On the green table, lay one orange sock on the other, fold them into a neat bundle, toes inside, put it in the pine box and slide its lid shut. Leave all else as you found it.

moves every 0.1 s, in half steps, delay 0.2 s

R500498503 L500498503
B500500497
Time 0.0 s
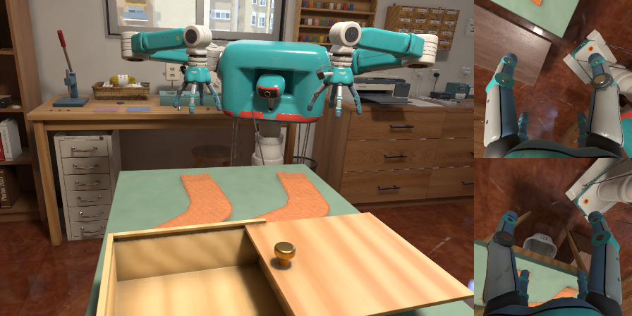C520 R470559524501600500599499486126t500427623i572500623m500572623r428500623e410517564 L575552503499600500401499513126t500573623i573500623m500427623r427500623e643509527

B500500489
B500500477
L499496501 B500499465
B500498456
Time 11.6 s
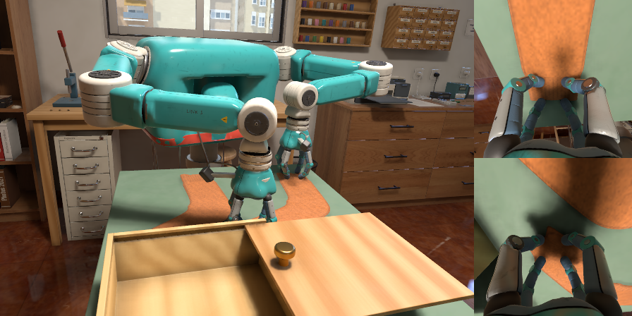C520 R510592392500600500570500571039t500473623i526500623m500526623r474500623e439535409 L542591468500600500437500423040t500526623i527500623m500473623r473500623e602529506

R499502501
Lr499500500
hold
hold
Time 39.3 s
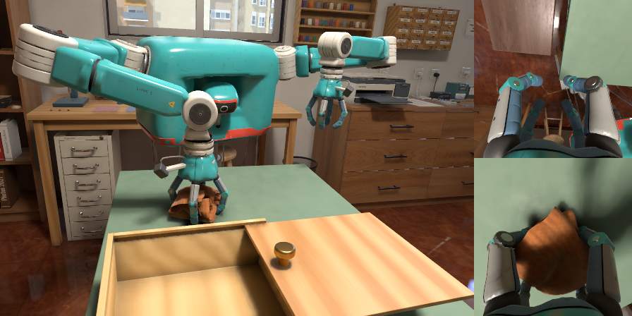C520 R483593411500600500508500600069t500458623i540500623m500541623r460500623e413517407 L565560486500600500455500410047t500530623i530500623m500470623r470500623e616511536

Rt500512497i481500495m500480495r519500495
R500498503t500510498i487500497m500487497r513500497
R500492503t500505500i494500500m500494500r506500500
R500474497t500502501i499500501m500499501r501500501
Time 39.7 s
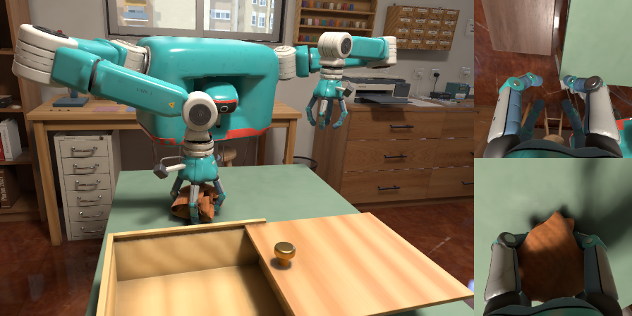C520 R483593410500600500508500600041t500468621i522500620m500523620r477500619e413517407 L565560486500600500455500410047t500530623i530500623m500470623r470500623e616511536

R500452492t500500501i501500502m500501502r499500502
R495434477496494498500t500500501
R490428463493488498500i501500501m500501501r499500501
R486426446492482500500t500500501
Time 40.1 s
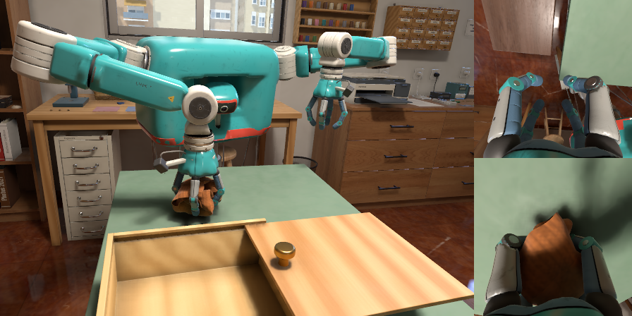C520 R483587409500600500507500600039t500470622i522500621m500523621r478500621e411513408 L565560486500600500455500410047t500530623i530500623m500470623r470500623e616511536

R483426434489480499500
R482426430487478498500
R484430428487478498500m500500501r500500501
R488436424486480497500i500500501e491476508
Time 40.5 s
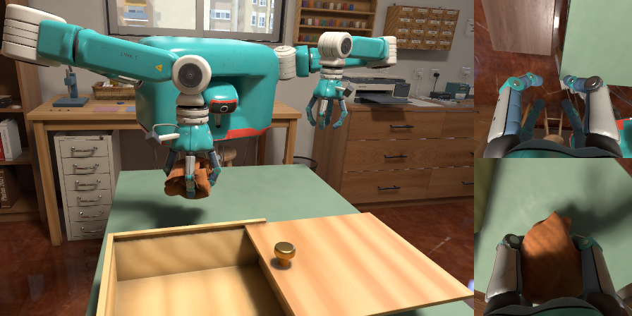C520 R480573398502600494496506600041t500469623i523500622m500524622r477500622e408508409 L565560486500600500455500410047t500530623i530500623m500470623r470500623e616511536

R493442418486482497500
R500454411486486497500
R507466407486490497500
R515478403486494497500
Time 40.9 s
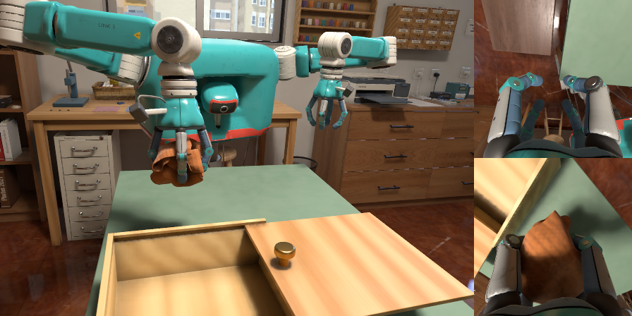C520 R478558379506598484480517597042t500469623i524500623m500525623r476500623e406503411 L565560486500600500455500410047t500530623i530500623m500470623r470500623e616511536

R520488403486496497500t500501500
R522496402486498497500
R523498403486500497500e561510493
R523498412487500495500
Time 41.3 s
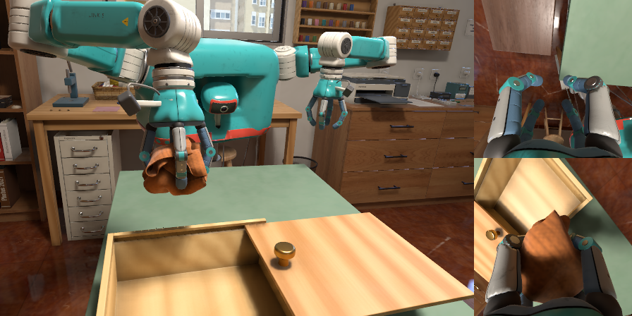C520 R481555358509596475477527594042t500470623i524500623m500525623r476500623e416506409 L565560486500600500455500410047t500530623i530500623m500470623r470500623e616511536

R521496425489500497500
R511498455
hold
hold
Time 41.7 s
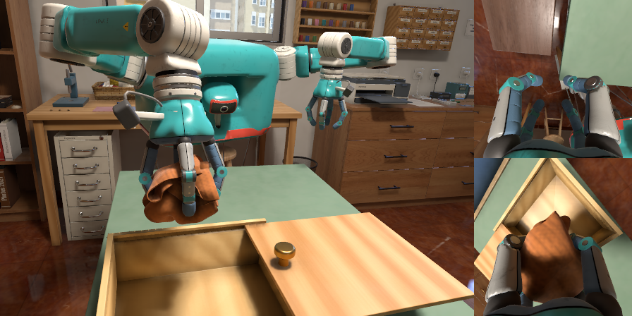C520 R486555340511594468477534591042t500470623i524500623m500525623r476500623e428509408 L565560486500600500455500410047t500530623i530500623m500470623r470500623e616511536

hold
R499498501499500499500
hold
hold
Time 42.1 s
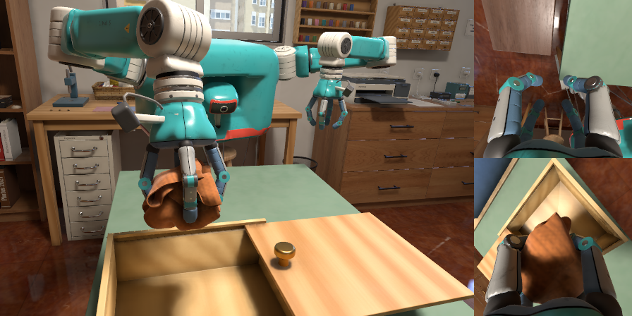C520 R486555339511594467477535591042t500470623i524500623m500525623r476500623e428509408 L565560486500600500455500410047t500530623i530500623m500470623r470500623e616511536

hold
hold
R502524496
R503552489
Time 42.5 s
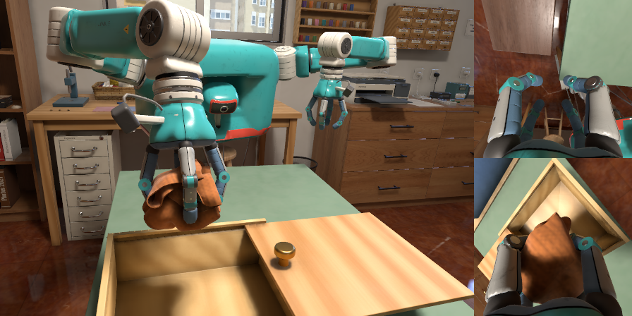C520 R486555339512594467477535591042t500470623i524500623m500525623r476500623e428509408 L565560486500600500455500410047t500530623i530500623m500470623r470500623e616511536

R506568486497500500500
R506566486
R503562492
R502556496
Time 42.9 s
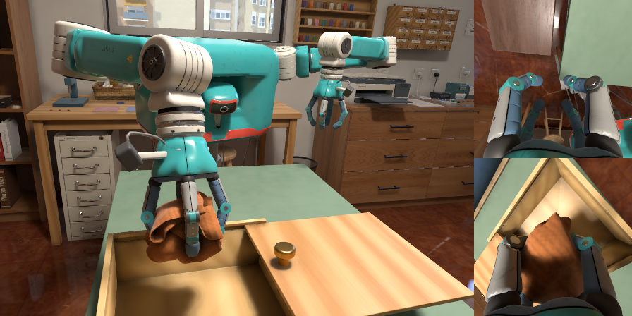C520 R487569336512593466477536591042t500470623i524500623m500525623r476500623e430516407 L565560486500600500455500410047t500530623i530500623m500470623r470500623e616511536

R500552497
R500548500
R499544501
R500538503
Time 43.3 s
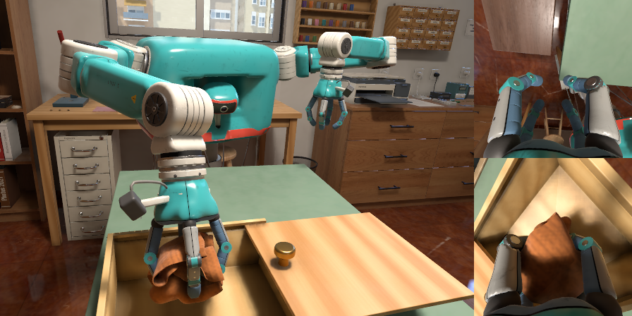C520 R487581335512593466477536591042t500470623i524500623m500525623r476500623e432523407 L565560486500600500455500410047t500530623i530500623m500470623r470500623e616511536

R500524503
hold
hold
hold
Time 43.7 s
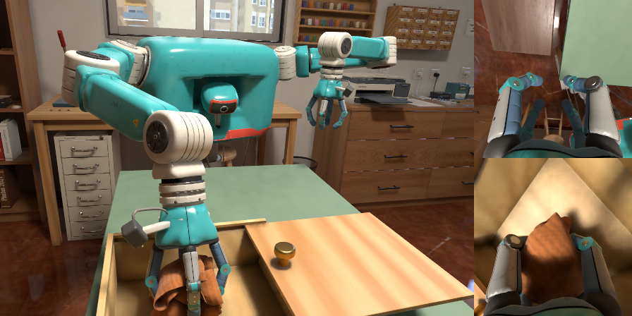C520 R487587336512593466477536590042t500470623i524500623m500525623r476500623e433526407 L565560486500600500455500410047t500530623i530500623m500470623r470500623e616511536

hold
R499492501t500498500i502500500m500502500r498500500e500492500
R499488501t500486501i516500502m500516502r484500502e500488500
R499486501t500473501i532500501m500531501r469500501
R500486500t500472499i534500499m500533499r466500499
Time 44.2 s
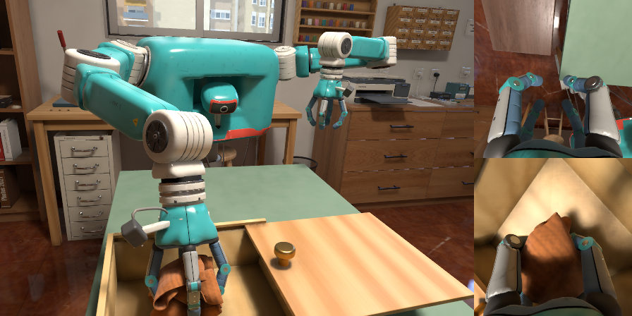C520 R487586335512593466477536590049t500466624i527500624m500528624r472500624e432525407 L565560486500600500455500410047t500530623i530500623m500470623r470500623e616511536

R500486500i525500498m500524498r475500498
R500486503
R500486503t500497500
R499484501
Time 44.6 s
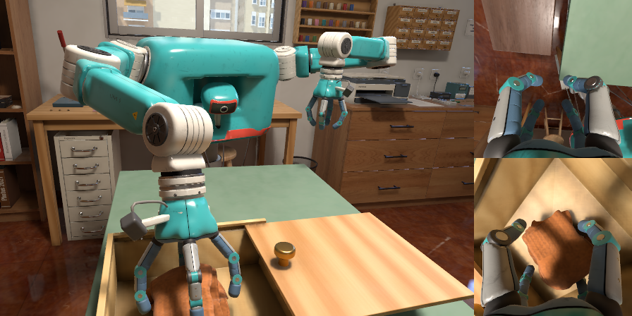C520 R488584335512593466477536591107t500439623i560500624m500560624r440500624e432524407 L565560486500600500455500410047t500530623i530500623m500470623r470500623e616511536

R499474501
R498462504
R498454507
R498448507
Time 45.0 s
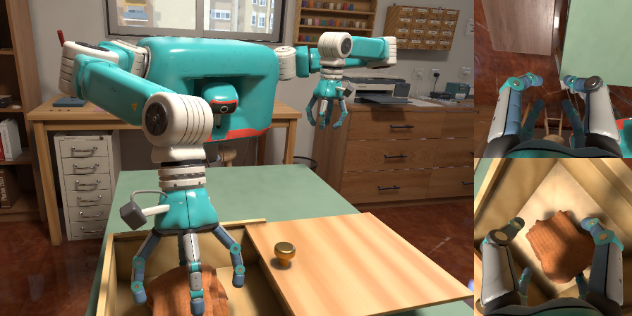C520 R487579336512593466477536590110t500438623i561500623m500561623r438500623e432521407 L565560486500600500455500410047t500530623i530500623m500470623r470500623e616511536

R502438509
R508428512
R509428513
R509432510
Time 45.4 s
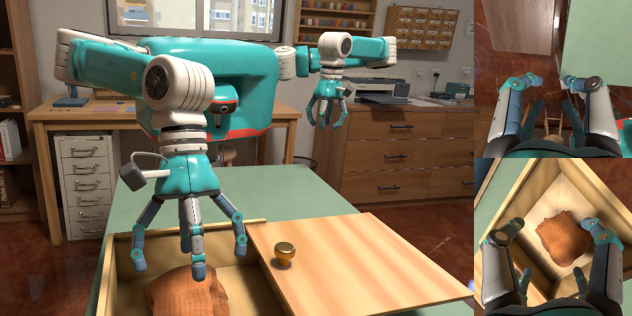C520 R488567337512593466477536590110t500438623i561500623m500561623r438500623e430515407 L565560486500600500455500410047t500530623i530500623m500470623r470500623e616511536

R507458507501500499500
hold
R499496501
hold
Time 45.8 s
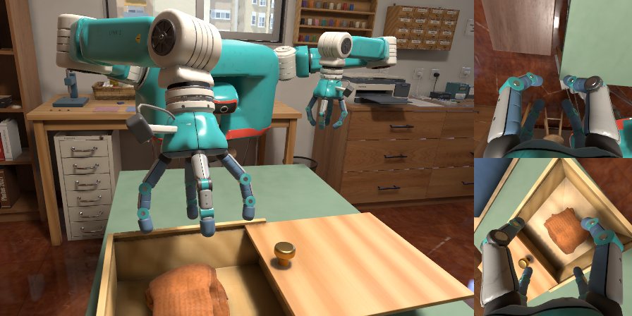C520 R490558339512593466478536591110t500438623i561500623m500561623r438500623e431511408 L565560486500600500455500410047t500530623i530500623m500470623r470500623e616511536

R501496501499502499500t500506500i497500500m500496500r504500500
R513498502497508494500t500513500i489500500m500489500r512500500
R524500505498516489500i489500500m500489500r512500500e503498503
R532500509498522483500t500508500i489500500m500489500r512500500e507498499
R534496507497522481500t500504500i489500500m500489500r512500500e507498499
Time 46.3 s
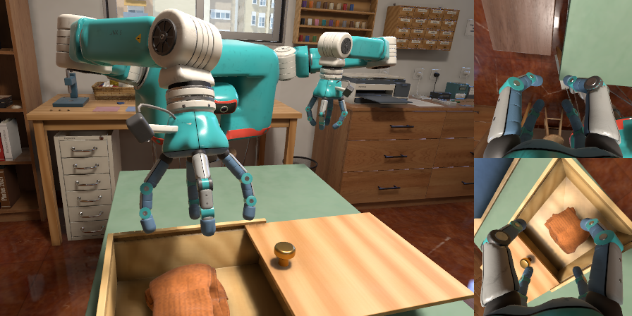C520 R492558339514593465482537591095t500446623i556500623m500555623r445500623e432511408 L565560486500600500455500410047t500530623i530500623m500470623r470500623e616512536

R534498507498522483500t500503500i489500500m500488500r512500500
R534500507498522483500t500504500i488500500m500488500r512500500
R535498506497522481500t500507500i488500500m500488500r512500500
R532498506497522484500t500508500i488500500m500488500r512500500
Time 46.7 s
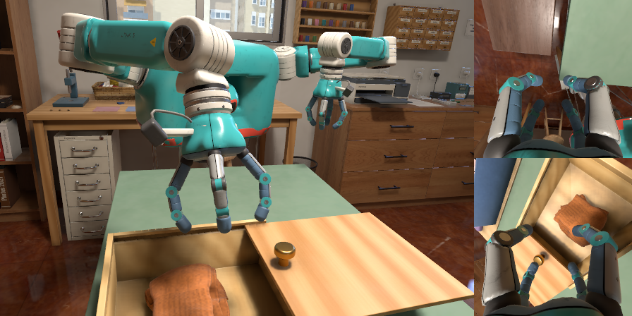C520 R498558340519590461500539592079t500452623i545500623m500544623r457500623e433511408 L565560486500600500455500410047t500530623i530500623m500470623r470500623e616511536

R532498506497522484500t500511500i487500500m500488500r512500500
R534498507498522483500t500512500i487500500m500487500r512500500
R534498507498522483500t500513500i487500500m500487500r512500500
R534498507497522481500t500513500i487500500m500487500r512500500
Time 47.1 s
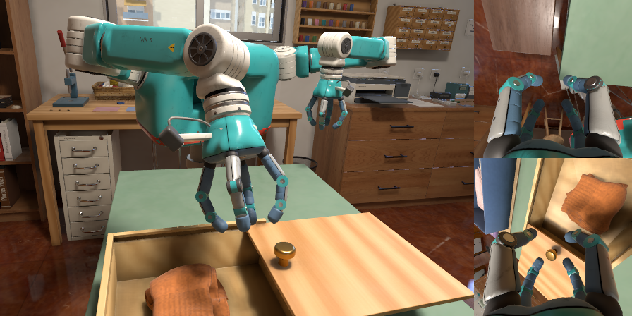C520 R507558341523586455523540589053t500463624i529500624m500529624r472500623e436512408 L565560486500600500455500410047t500530623i530500623m500470623r470500623e616511536

R534498507495522483500t500513500i493500500m500494500r506500500
R534500507497522484500t500513499i494500499m500494499r506500499
R539500508498520486500t500504498i492500497m500492497r507500497
R542504508498518486500t500503500i497500500m500497500r503500500
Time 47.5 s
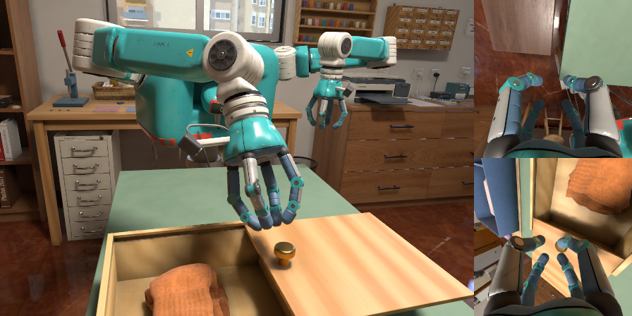C520 R514559342526582449542537583025t500479624i517500624m500517624r483500624e440513409 L565560486500600500455500410047t500530623i530500623m500470623r470500623e616511536

R546510512499514490500t500502499i496500498m500496498r504500498
R546516512500508494500t500507497i492500496m500492496r508500496
R539522510501504499500t500501500i501500500m500501500r500500501
R527528508504500502500t500502500i496500499m500496499r504500499
